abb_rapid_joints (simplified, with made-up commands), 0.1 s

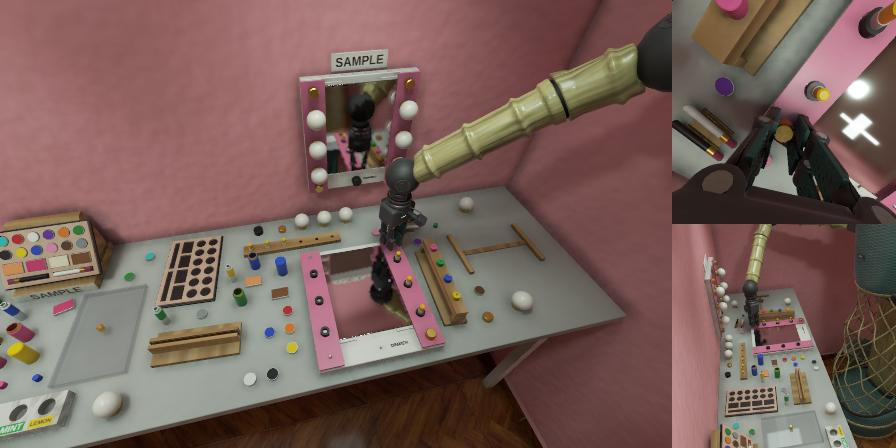R joints 94 44 47 97 89 50 -134, 719 -294 856, 0 0 -100, -10 99 0, 21. Torso joints 843. Camera 255 126 1541, 62 -32 -72, -46 -89 0
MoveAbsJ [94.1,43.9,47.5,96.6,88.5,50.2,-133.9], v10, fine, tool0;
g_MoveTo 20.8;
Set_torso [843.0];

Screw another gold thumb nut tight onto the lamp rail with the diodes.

MoveAbsJ [93.9,43.8,47.5,96.4,88.5,50.0,-133.9], v10, fine, tool0;
g_MoveTo 0.0;
